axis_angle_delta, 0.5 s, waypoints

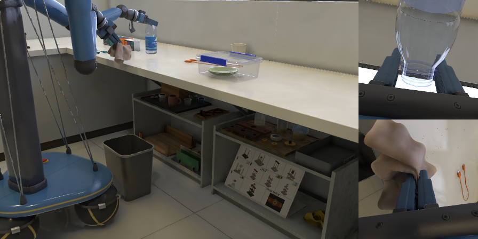R 453 -94 863, 63 -23 -74, 70 -26 67, 8. L 866 -30 936, 84 -42 -34, 44 90 0, 55. Base. Camera -976 -1330 1091, 81 49 -33, 52 -86 0

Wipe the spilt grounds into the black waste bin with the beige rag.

right position: 0.0 0.0 0.0; rotation: -0.30 -0.95 -0.04 0.3; gripper: 0.4
left position: 0.0 0.0 0.0; rotation: 0.34 -0.94 -0.06 0.1; gripper: 5.2
base: 0.0 0.0 0.0
